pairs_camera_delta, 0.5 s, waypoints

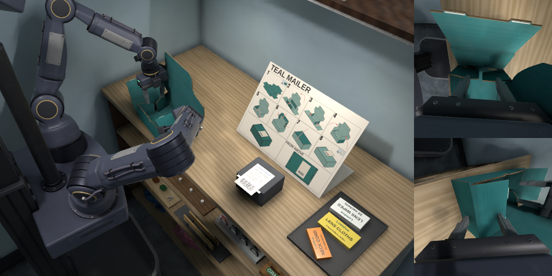R -97 -48 1414, -19 5 98, -42 -91 -4, 65. L -211 -165 1530, 2 70 71, 82 -42 39, 58. Base. Camera 1043, -1 -71 -71

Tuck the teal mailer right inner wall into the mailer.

R: position x=-2 y=+8 z=+18 rotation rx=-15.2 ry=+12.5 rz=-9.0 grip=-14 | L: position x=-1 y=+4 z=+4 rotation rx=-0.5 ry=-0.3 rz=+0.5 grip=+1 | base forward=+0 left=+0 turn_left=+0.0
